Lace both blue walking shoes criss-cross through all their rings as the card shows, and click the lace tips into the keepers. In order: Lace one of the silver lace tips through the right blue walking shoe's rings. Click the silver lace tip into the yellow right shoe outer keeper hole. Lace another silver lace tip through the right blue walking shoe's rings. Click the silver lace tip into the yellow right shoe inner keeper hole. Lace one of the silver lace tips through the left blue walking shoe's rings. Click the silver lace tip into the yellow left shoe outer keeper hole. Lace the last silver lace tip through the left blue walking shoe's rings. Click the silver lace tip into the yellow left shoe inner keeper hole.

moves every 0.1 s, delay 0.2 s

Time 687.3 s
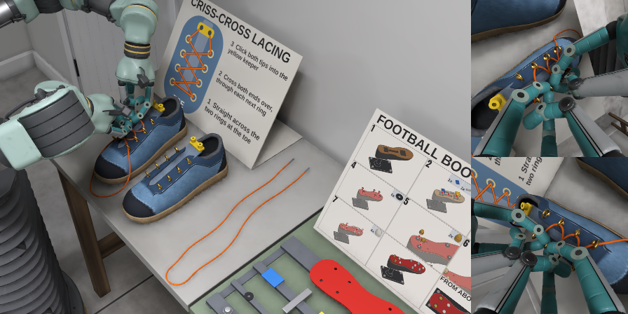C544 R430721512545570555450571451007t500524613i505501645m495501645e423644423 L433719517484593466437464432012t500471602i510499648m497497643e380665572

Li501498500m493493500
Li502497501m494493500
Li504497501m491493502
Lt500499501i505497502m493497503
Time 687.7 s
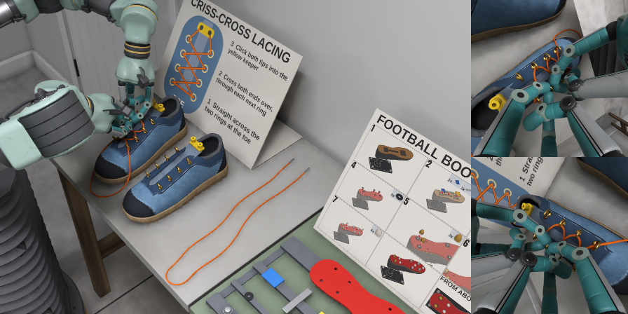C544 R430720513546570555450571451008t500524611i505504645m495503645e423644423 L432719516484593466437464432013t500472600i509498648m496495643e380665572

Lt500499502i507497502m497501502
Li508497503m501503501
Li508498503
Lt500501498i508498504
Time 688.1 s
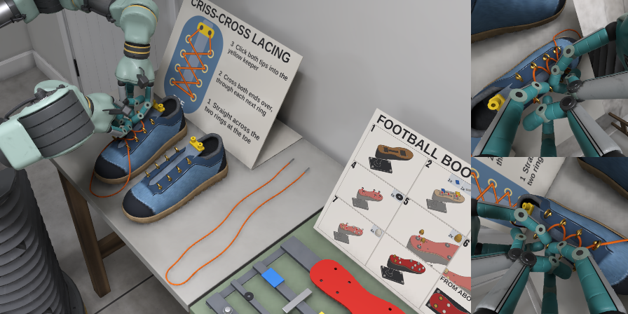C544 R430720513546570555451572451008t500524611i505504645m495504645e423644423 L432719516484593466436464432021t500472601i510497648m488489645e380665572

hold
Li505497503
Li502495503
Li500494502
Lt500499501i498493501
Li497492499
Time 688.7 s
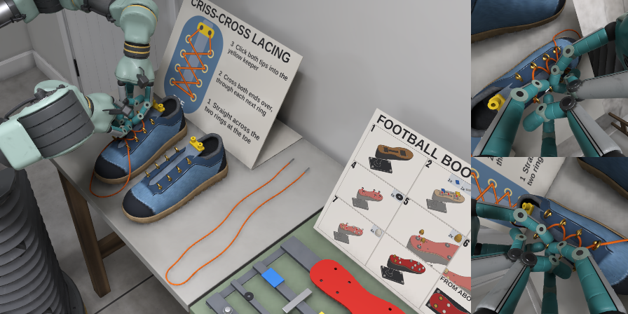C544 R430720513546570555451572451008t500524611i505503645m495504645e423644423 L432719516484593466436464432020t500473600i513499649m490492646e380665572

L498500500499501498500t500499502i496492498
L498499501497502495500
R499499499502500498500 L497499501494504490500t500500501
R499499498504499496500 L496499502492505486500t500501498i501498501
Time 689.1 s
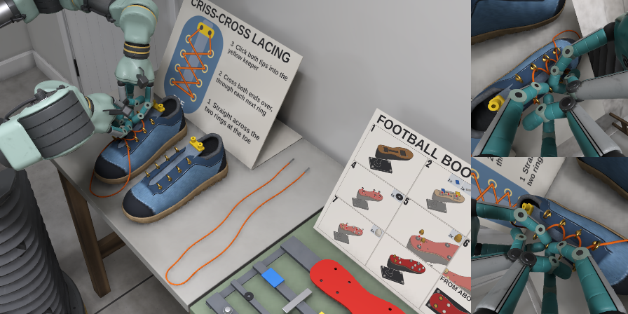C544 R430720512546570555451572451008t500524611i505503645m495504645e423644422 L432719516485593465436464432019t500471601i510496648m490492646e380665572

R499499498505499495500 L496499502491505485500i503501503
L497499501492505486500i504505502
L498500500494504490500i503508501
L498499499i502509500
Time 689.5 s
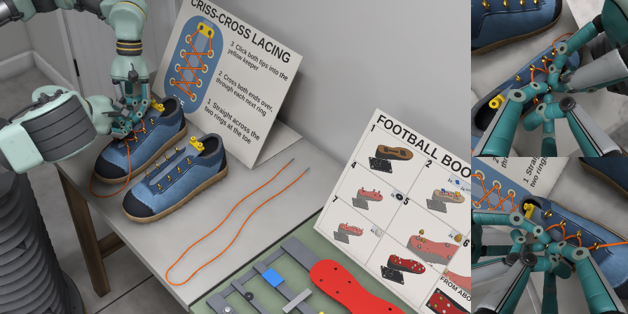C544 R430720512548566558454575453008t500524611i505504645m495504645e424646422 L432719517496590458427468439020t500472600i512495649m490492646e375669579

Lt500500501i499505499
Li496499498
Lt500499502i498494499m499501501
Li499493499
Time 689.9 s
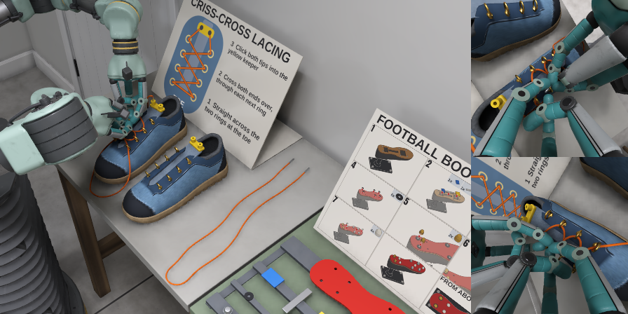C544 R430720512548565559454576454008t500524611i505504645m496504645e424646421 L432719517501589454424471442021t500472601i514502650m490492646e372671582

Li502487499
Lt500501498i502486499
Li500497498
Li498501499
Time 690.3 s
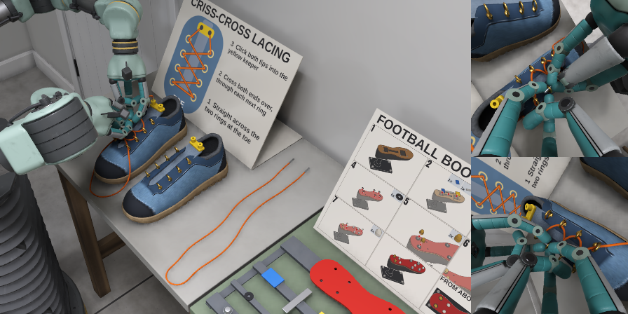C544 R430720512548565559454576454008t500524611i505504645m496504645e424646421 L432719517501589454424471442022t500471602i513492648m488493647e372671583

L501499500i497506499
L501498500i498507500
Lt500499501i500503500
hold
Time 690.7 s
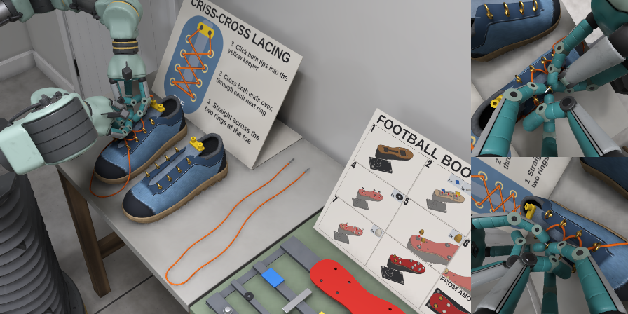C544 R430720512548565559454576454008t500524611i505504645m496504645e424646421 L432719517501589454424471442020t500472600i511493646m489493647e372671582

L499498499t500499502i500498500
hold
Lt500500501
Lt500501498
Li491505496m509506496
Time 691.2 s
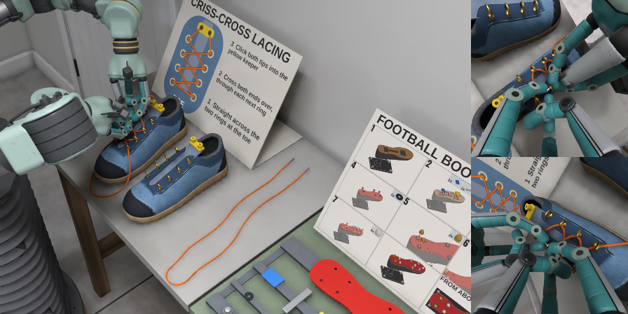C544 R430720512548565559454576454008t500524611i505504645m496504645e424646421 L432719517501589454424471442021t500471602i511494647m489493647e372671582

hold
hold
Li489505494m507505496
Lt500500501i487506493m509506495
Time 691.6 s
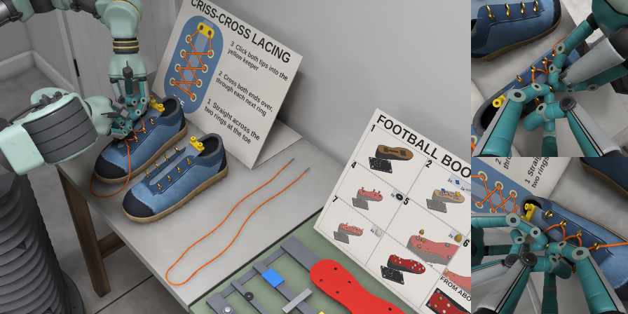C544 R430720512548565559454576454008t500524611i505504645m496504645e424646421 L432719517501589454424471442013t500472600i507496645m493496645e372671582

R499498499 Li486505492m512507493
Lt500499502i485504491m513507492
Li483504489m515507490
Li481502489m516506489
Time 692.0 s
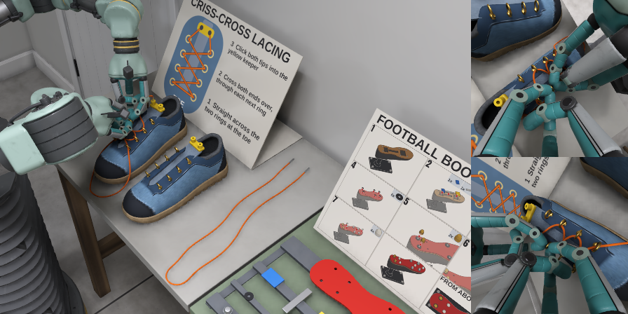C544 R430720512548565559454576454008t500524611i505504645m496504645e424646422 L432719517501589454424471442010t500472601i505499644m495498644e372671582

Lt500500498i481501489m517505489
hold
hold
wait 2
Ri507504500m491505502
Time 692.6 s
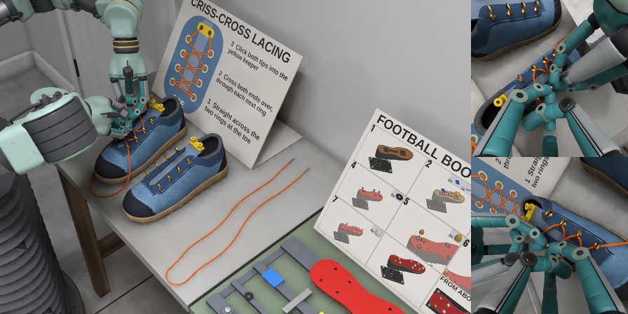C544 R430720512548565559454576454008t500524611i505504645m496504645e424646421 L432719517502589454424471442010t500472600i505499644m495498644e372671582

Rt500500501m492505501
R499499499i508504500m492504500
Rt500500502i506503501m493503501
Rt500500502i502500501m498500501
Rt500500501i500499502m500499501
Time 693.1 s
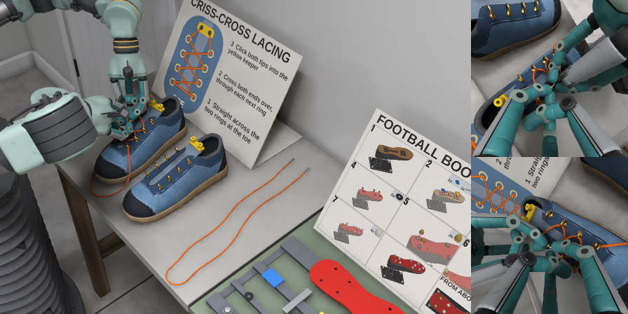C544 R430720512548565559454576454018t500524612i511507645m489508646e424646421 L432719517501589454424471442010t500472600i505499644m495498644e372671582

Rt500500498
hold
Rm501499500
hold
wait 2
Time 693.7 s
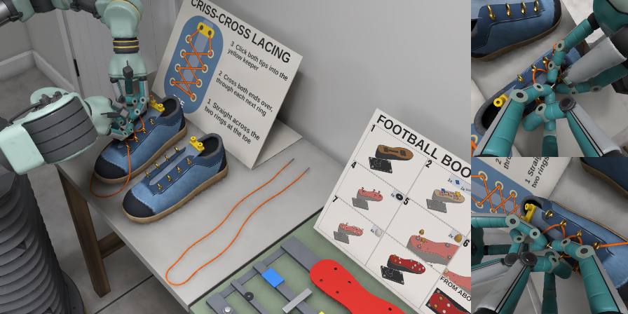C544 R430720512548565559454576454018t500524611i511506646m488507646e424646421 L432719517501589454424471442010t500472600i505499644m495498644e372671582

Rt500500501
Rt500500502
Rt500500502
Rt500500502
Rt500500502
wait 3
R497497497
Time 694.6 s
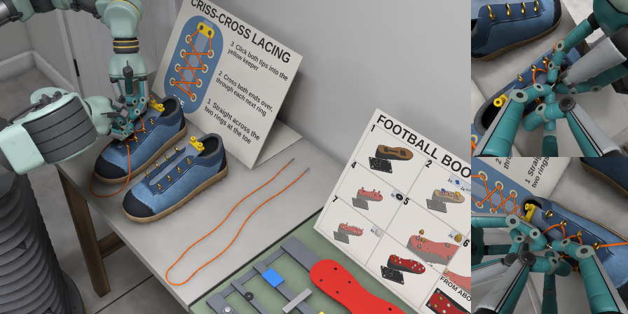C544 R430720512548565559454576454018t500524615i511506646m488507646e424646422 L432719517501589454424471442010t500472600i505499644m495498644e372671582

R494494494
R489491490
R485488487
R485488487e495489493
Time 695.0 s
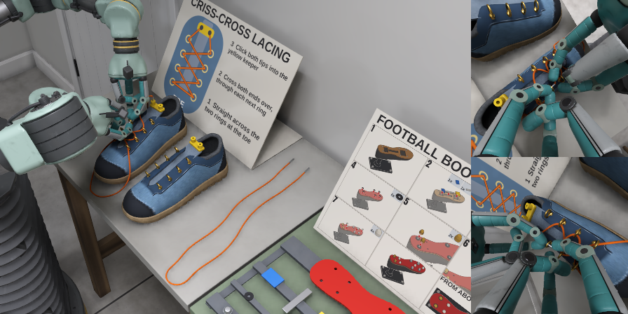C544 R429719511548565559454576454018t500524615i512506646m488507646e424646421 L432719517501589454424471442010t500472600i505499644m495498644e372671582

R487489488e496490493
R491493492e497494496
Re500498497
hold
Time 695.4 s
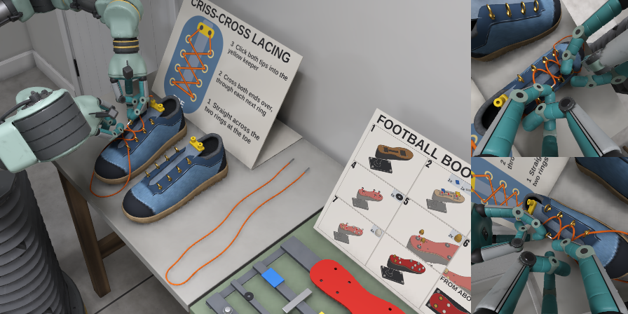C544 R424716508548565559455576454018t500524615i512506646m488507646e422642419 L432719517501589454424471442010t500472600i505499644m495498644e372671582

R499498499
hold
hold
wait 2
L499498500
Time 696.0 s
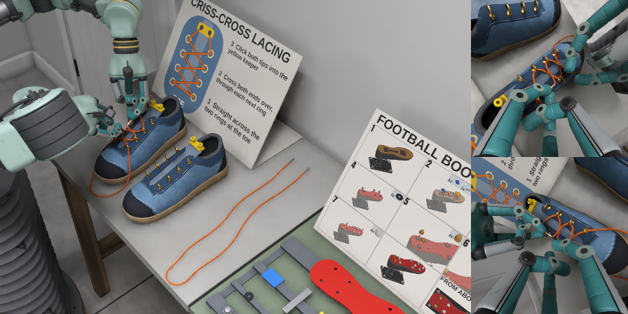C544 R424716507548565559454576454018t500524615i512506646m488507646e422641418 L432719517501589454424471442010t500472600i505499644m495498644e372671582

L500498501
L501496503501500498500
L502495503503499496500
L501493503507498493500
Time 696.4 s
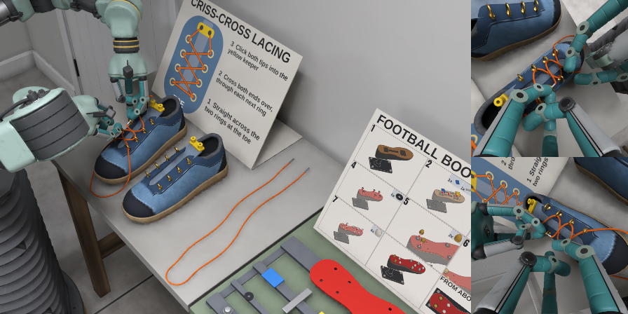C544 R424716507548565559454576454018t500524615i512506646m488507646e422641418 L432719517501589454424471442010t500472600i505499644m495499644e372671582

L500493501510497490500
L497493502510495489500
L495494503508494489500
L494495506505492491500
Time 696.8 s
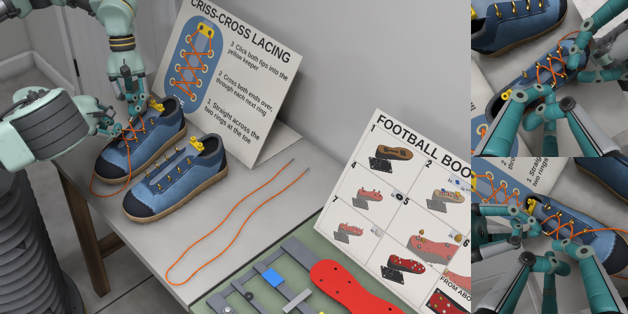C544 R424716507548565559454576454018t500524615i512506646m488507646e422641418 L433717519510592461423482439010t500472600i505499644m495499644e371669583

L493496507502491492500
L493497508500491493500
L492497508498491494500
R500498499 L493494506497493496500
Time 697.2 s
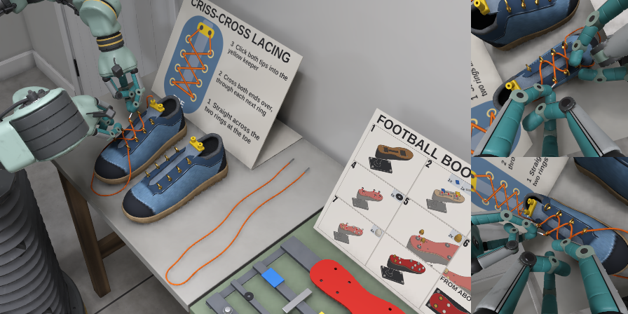C544 R424716507548565559454576454018t500524615i512506646m488507646e422641418 L432716521523592468428494431010t500472600i505499644m495499644e367666586

R501497500500499499500 L494491503497495498500
R505493500500497499500 L497489500498497501500
R509490501500496499500 L501488496498499504500
R512487501500494498500 L506490493496502510500
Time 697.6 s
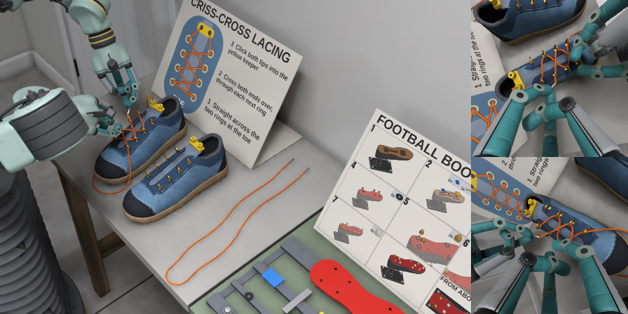C544 R424715507548565559455576453018t500524615i512506646m488507646e422641418 L430714523529590467433494426010t500472600i505499644m495499644e362667590

R512485501500494498500 L511493491494504515500
R512485501500494498500 L514496491493505518500
R511486501500494498500e497495487 L514497490493505519500
R508490501e498497491 L512497491493504517500
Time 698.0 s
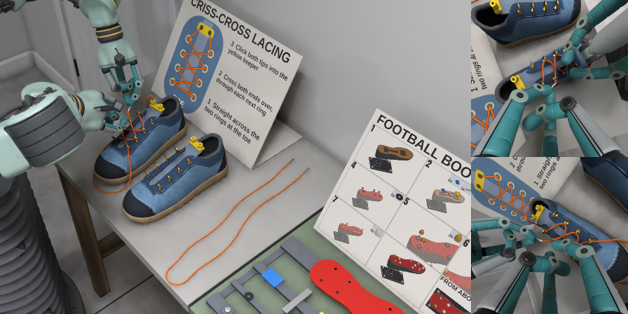C544 R427712508546564562459577451018t500524615i512506646m488507646e421640414 L432712522521591463433486427010t500472600i505499644m495499644e366666587

R504494500e499498495 L510496492494503514500
Re500500498 L506497495496502509500
hold
hold
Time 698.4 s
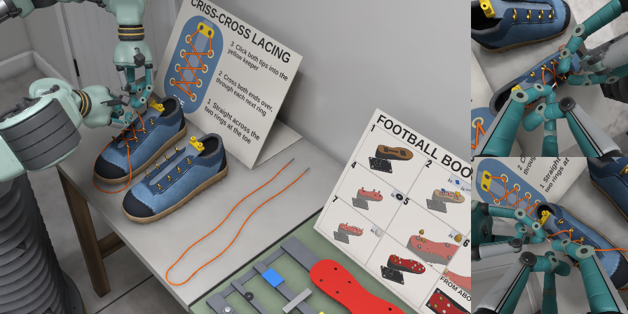C544 R431709508544563564463577449018t500524615i512506646m488507646e420639411 L436711518499589455435465433010t500472600i505499644m495499644e374666579

hold
hold
hold
hold
hold
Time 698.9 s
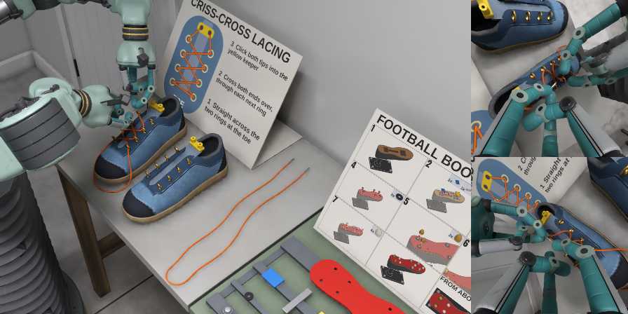C544 R431708508544563564463577449018t500524615i512506646m488507646e420638410 L436711518496589454435463434010t500472600i505499644m495499644e376666577

hold
hold
hold
hold
R500500502501499499500
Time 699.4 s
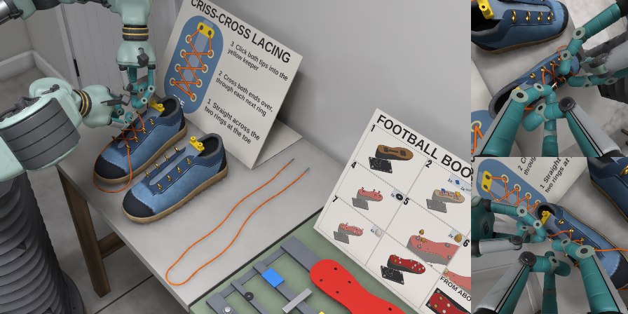C544 R431709508544563564463577449018t500524615i512506646m488507646e420638410 L436711518496589454435463433010t500472600i505499644m495499644e376666577

R502501504
R504504507502498498500
R506506509502498497500
R505508509
R504506507501499498500
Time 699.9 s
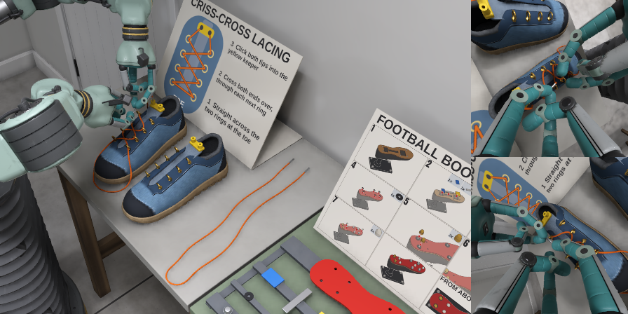C544 R432709510544562565464578449018t500524615i512506646m488507646e421640411 L436711518496589454435463433010t500472600i505499644m495499644e376666577

R502505504
R501503502
hold
hold
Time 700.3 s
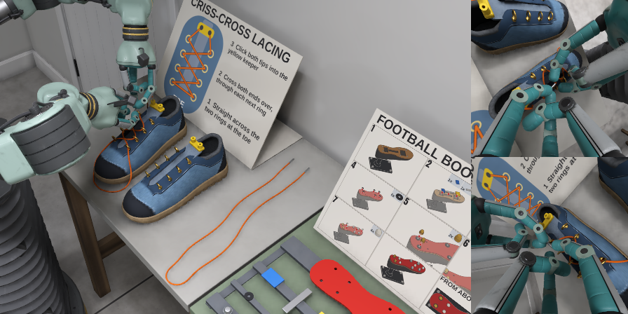C544 R433712512544560566467580450018t500524615i512506646m488507646e423644413 L436711518496589454435463433010t500472600i505499644m495499644e376666577

hold
hold
hold
hold
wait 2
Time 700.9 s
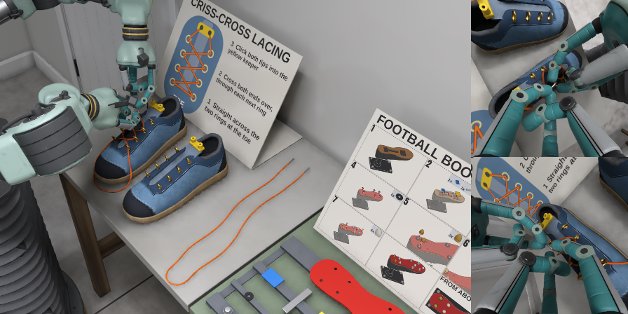C544 R434712513544560567467580450018t500524615i512506646m488507646e423644413 L436711518496589454435463433010t500472600i505499644m495499644e376666577

hold
hold
Ri491495496m508495498
Rm510494496
Ri492496497
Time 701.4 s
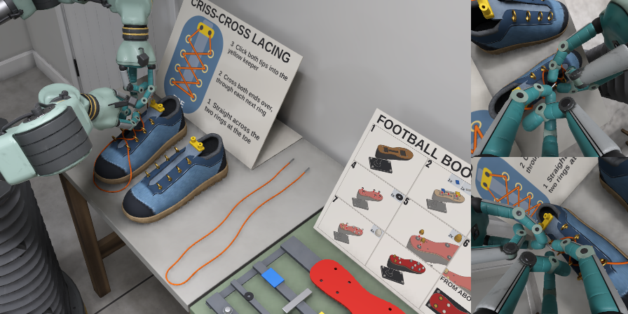C544 R434712513544560567467580450018t500524615i511506646m488507646e423644413 L436711518496589454435463433010t500472600i505499644m495499644e376666577

Ri492496497m507496496
Ri489496495m510495494
Ri486495493m512495493
Rt500500499i484495491m515495491
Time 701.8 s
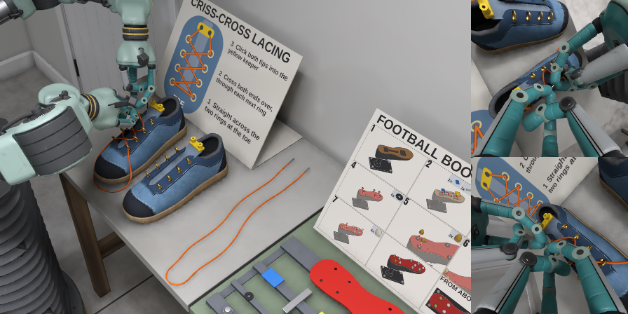C544 R434712513544560566467580450008t500524615i505502645m494502644e423644413 L436711518496589454435463433010t500472600i505499644m495499644e376666577

Ri483496489m517496490
Ri483498489m519498488
hold
hold
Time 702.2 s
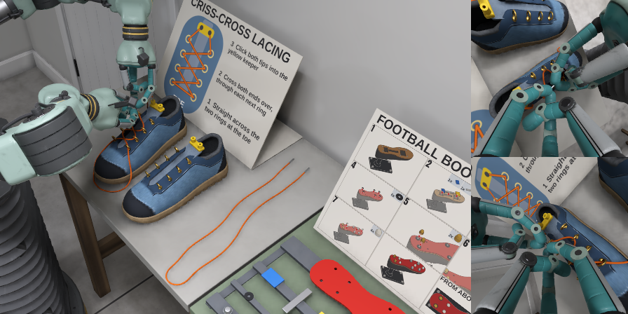C544 R434712513544560566467580450007t500524614i505501645m494501644e423644413 L436711518496589454435463433010t500472600i505499644m495499644e376665577

Lt500501499i508496501m493496501
Lt500501500i509495501m491495501
Li508495500m492496500
Lt500500501i507496502m492496502
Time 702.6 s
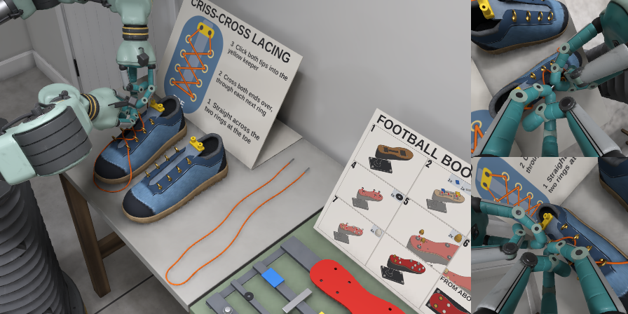C544 R434712513544560566467580450008t500524614i505501645m494501644e423644413 L436711518496589454435463433012t500472600i506498644m493498644e376665577

Li501498502m498498502
Lt500499502i499499502m501499502
Lm503500501
hold
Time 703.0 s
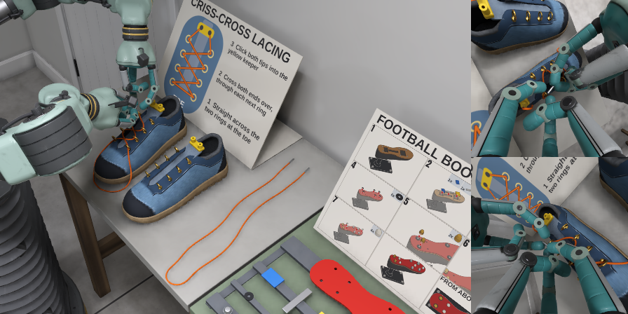C544 R434712513544560567467580450007t500524614i505501644m495501644e423644413 L436711518496589454435463433024t500472601i514493646m485493646e376666577

Li499500500
hold
hold
hold
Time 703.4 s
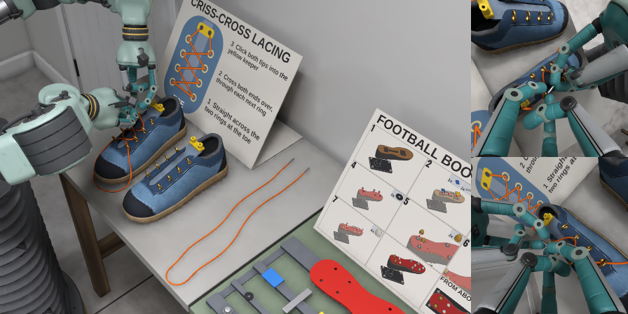C544 R434712513544560567467580450007t500524614i505501644m495501644e423644413 L436711518496589454435463433022t500471602i512493647m488493647e376666577

R501499498499501503500 L501495501
R502499497498503507500 L504493502501500500500
R505498495496505513500e494488500 L512492501503500501500
R506498494495507517500e492483501 L519494498504500503500
R507498493494508520500 L526497494506500504500
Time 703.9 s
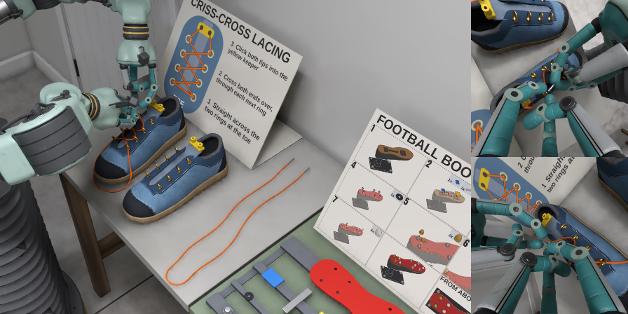C544 R434713512543562565464578449007t500524614i505501644m495501644e423644413 L437710519496589454435463433022t500471602i512493647m488493647e376665577

R507499493494508521500 L528500492507500504500t500500499
R507498493494508522500 L522501492t500501498
R507498493494508521500t500500497i495500496m506500497 L514500494504500501500
R507500493494508519500i493500495m508500496
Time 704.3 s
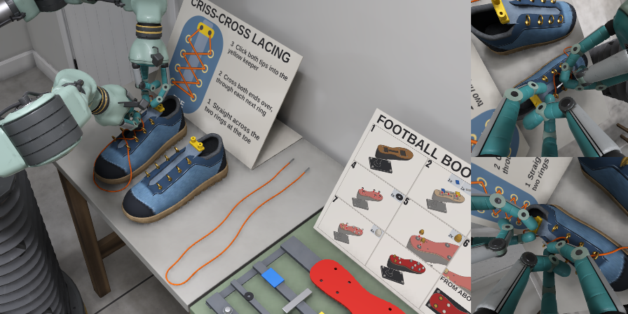C544 R436713510534574558444565449007t500524614i505501644m495501644e420638413 L445709518492591459437464431022t500471602i512493647m488493647e383662566

R507502494495506516500i491500494m511500495 Lt500500501
R506504495497504511500i487500492m513499493 L499499500
R506505496i484499490m514499491 L499499500500500500500t500499502
Rt500500501i482499490m516498491
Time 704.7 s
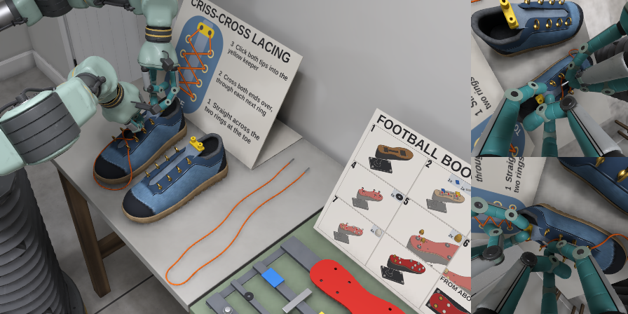C544 R439713508521584550427548451008t500524611i506502644m495502644e420638413 L448709516491592463437466430021t500472601i512493647m488493647e386661560

L498499499
Lt500500498
R499499499 Lt500501498
hold
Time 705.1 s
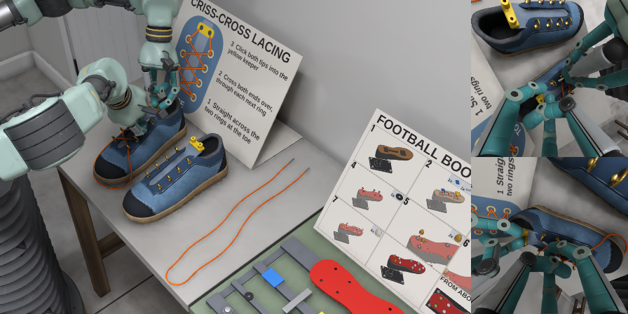C544 R441715507517585549424544452008t500524612i506503644m496502644e421640412 L449709516491592463437466430021t500471603i512493647m488494647e386661560

hold
hold
Lt500500501
hold
Lt500499502
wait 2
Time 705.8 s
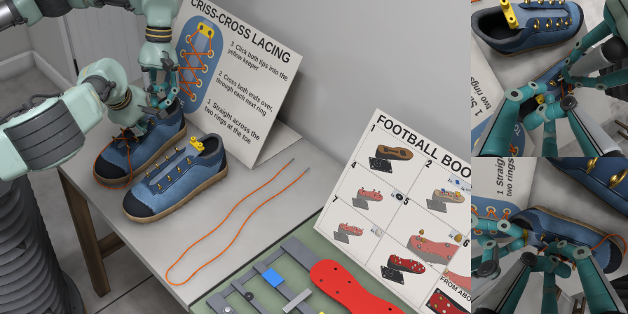C544 R441715507518585549424544452008t500524612i506503644m496503644e421640412 L448710516491592462437466430021t500472601i512493647m488494647e386661560

Lt500500498
hold
hold
hold
hold
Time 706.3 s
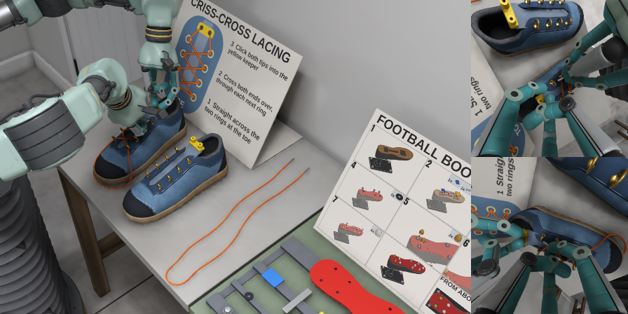C544 R441715507518585549424544452008t500524612i506503644m496503644e421640412 L448710516491592462437466430021t500471601i512493647m488494647e386661560

Lt500500501
R499499500500500501500 L499499500501500501500t500500502
R499499500501500505500 L499500499504499503500
R500499500503501509500 L500500498508499505500
R502500500504501514500 L501501498512498508500
R503501500505502518500 L501501497515497510500t500500498
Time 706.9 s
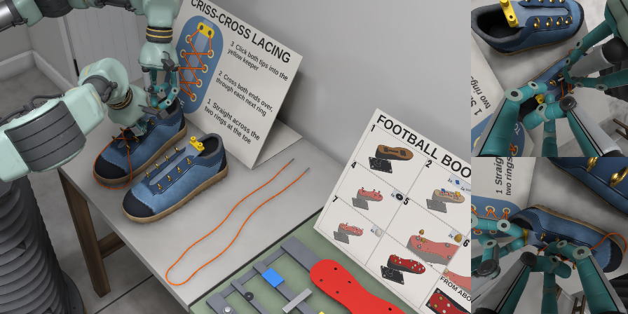C544 R440715507515586550423542452008t500524612i506503644m496503644e422641412 L448710516490593464438466429021t500472603i512493647m488494647e387661559

R503501500506502520500 L501501497517497511500
R502501500506502519500 L501501497516497511500
R502501501506501517500 L500500498513498508500
R501502502504501514500 L499499498509498505500
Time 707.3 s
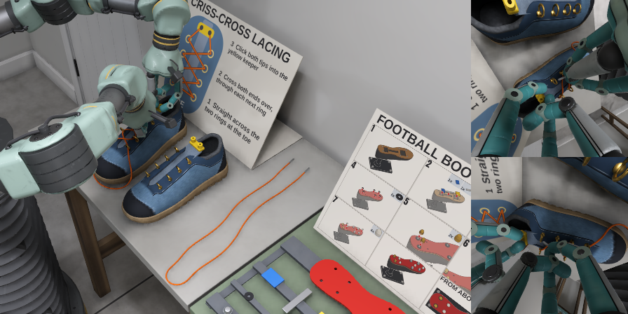C544 R441716507502584553416530455008t500524612i506503644m496503644e425649409 L449711516481596477443471423021t500471601i512493647m488494647e391658547

R501502503 Lt500500501
Lt500500502
R499500502
hold
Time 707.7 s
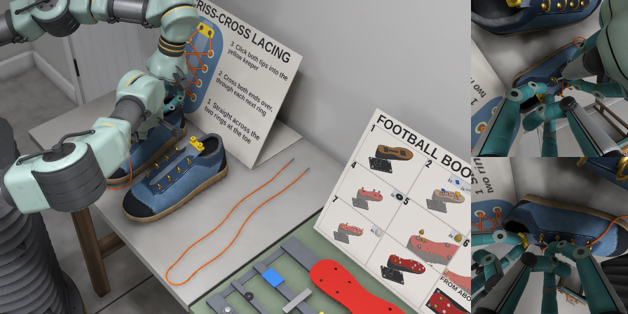C544 R442717508488580558411517458008t500524612i506503644m496503644e428657407 L450711516474596489447476419021t500471601i512493647m488494647e395658535

hold
Lt500500498
Lt500501498
hold
hold
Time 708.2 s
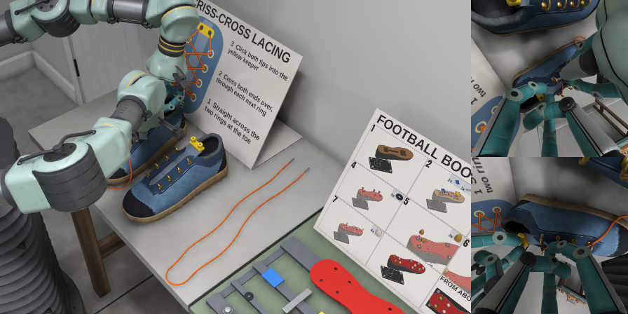C544 R442717508488580558411517458008t500524612i506503644m496503644e428658407 L450711516474596489447477419021t500472602i512493647m488494647e395658534

L496500501
R498499501 L494500501t500499501
hold
Lt500499501
Lt500500501
